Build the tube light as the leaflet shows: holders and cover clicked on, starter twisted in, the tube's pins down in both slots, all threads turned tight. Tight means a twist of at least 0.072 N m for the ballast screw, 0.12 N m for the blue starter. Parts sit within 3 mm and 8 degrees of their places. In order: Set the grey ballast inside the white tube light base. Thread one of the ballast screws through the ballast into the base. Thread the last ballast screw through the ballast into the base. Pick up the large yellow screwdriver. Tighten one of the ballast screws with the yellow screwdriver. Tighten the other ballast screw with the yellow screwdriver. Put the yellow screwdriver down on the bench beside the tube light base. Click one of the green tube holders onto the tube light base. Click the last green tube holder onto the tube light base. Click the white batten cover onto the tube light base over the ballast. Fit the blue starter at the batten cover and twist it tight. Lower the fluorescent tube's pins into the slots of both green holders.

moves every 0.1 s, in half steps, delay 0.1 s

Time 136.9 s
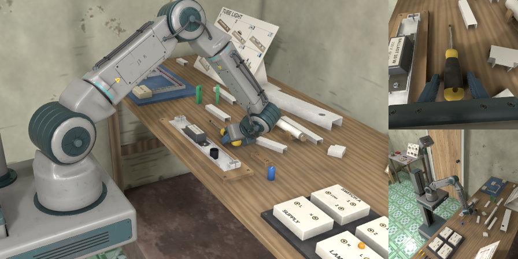C526 R531664572469566568591500542052e494559522

R500500500500500500460
R500500500500500500460
R500500500500500500460
R500500500500500500490
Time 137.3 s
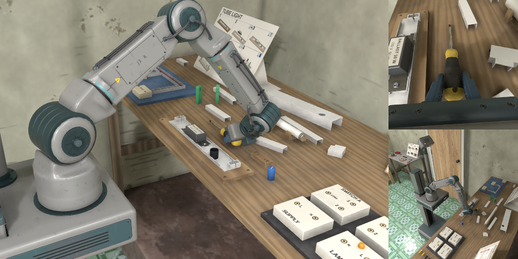C526 R532664572469566568591500542033e494559522

R500500500500500500490
R500500500500500500490
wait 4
R500496500
R500490500
R500480500
R498472502500498496500e484482502
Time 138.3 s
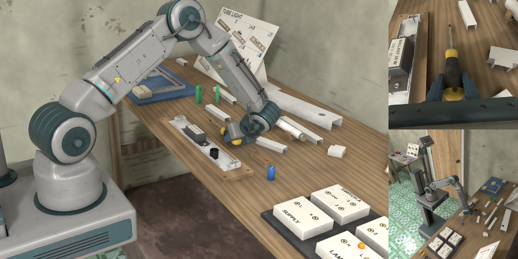C526 R532662572469566568591500542033e493558522

R498458504498496488500e468466504
R494444506494492476500
R490426510490484460500
R488414514487478446500
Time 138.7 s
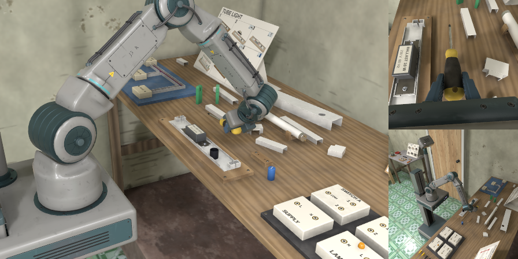C526 R531652573475572565588489546033e487551522

R486414518483474438500
R486420518479472436500
R488432516475470438500
R488442516473470442500
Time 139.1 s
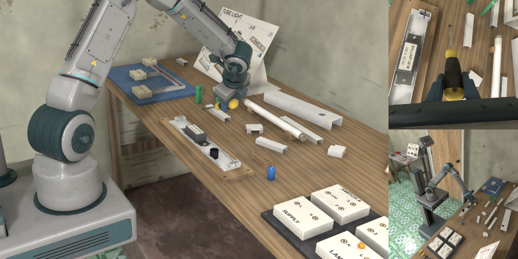C526 R528635576500586551565461565033e466534519

R488450516471470444500
R488452514469470446500e410488513
R488456514463468446500
R486464516459468446500
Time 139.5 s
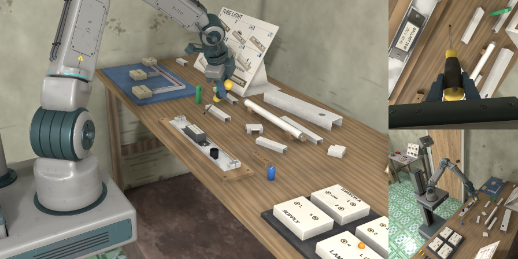C526 R525624579527590534531459586033e447528519

R488476518457468447500
R488486516455470451500
R488498514459474458500
R490508512464480468500
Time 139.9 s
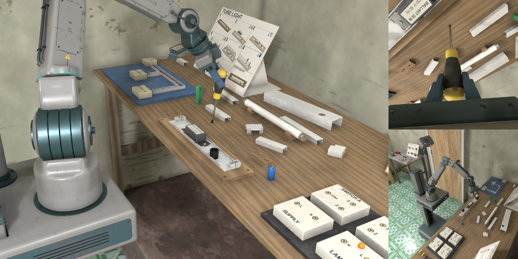C526 R523619582553583515497483599033e427533528

R494516506476488480500
R498522502486494488500
R500520500
R500516500
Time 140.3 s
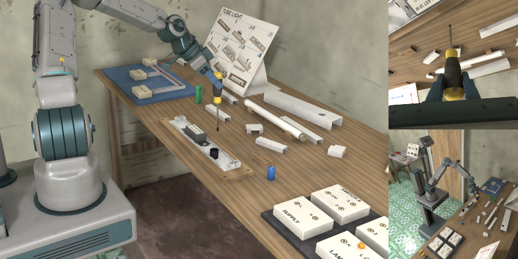C526 R521623584564577508488500599033e417542536

R500512498
R500508498
R500504500
hold
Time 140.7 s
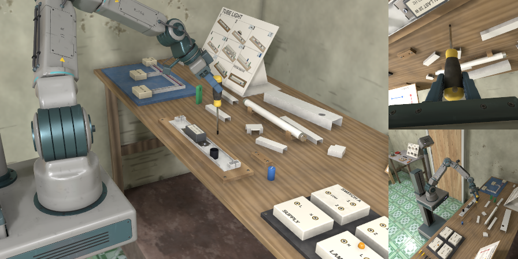C526 R521625584563577508488500599033e417543537

hold
R500502500500500500508
hold
R502504498
hold
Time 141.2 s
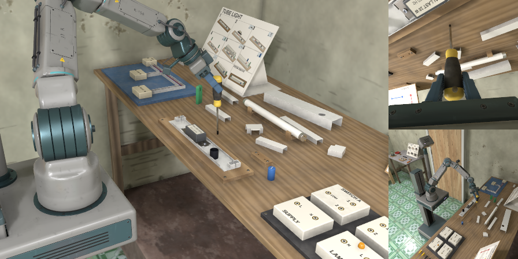C526 R521625584564577507488500599033e417543538

hold
R500506500
R500506500500500504500
R500506500498500510500
R498506500498500520500
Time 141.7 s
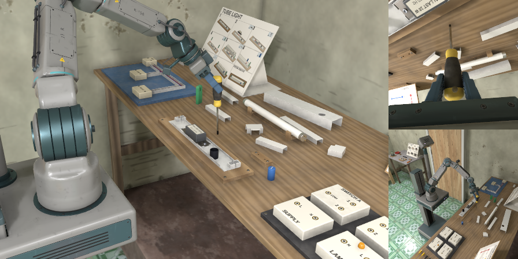C526 R521625584563577508488500599033e417543537

R496508500498500526500
R498510500498500530508
R496510500496500532500
R494510500496500534500
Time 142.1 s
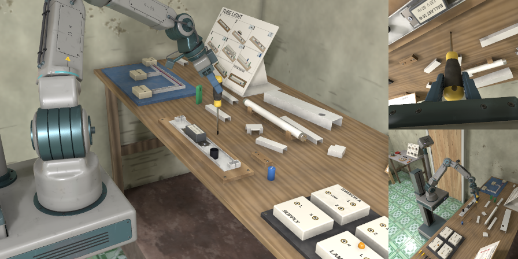C526 R521626584550586506488500599033e426539535

R494508500496500534500
R496508498496498534500
R496508500498498534508
R494508500498500534500
